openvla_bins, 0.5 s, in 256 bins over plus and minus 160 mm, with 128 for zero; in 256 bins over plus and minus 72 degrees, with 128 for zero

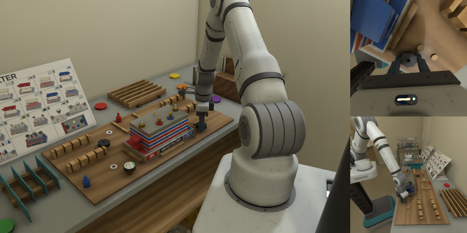R 109 35 1273, -1 86 51, 10 -50 86, 44. Base. Camera 703, 1 -86 -50

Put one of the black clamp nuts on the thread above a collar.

127 118 122 128 126 127 79 128 128 128
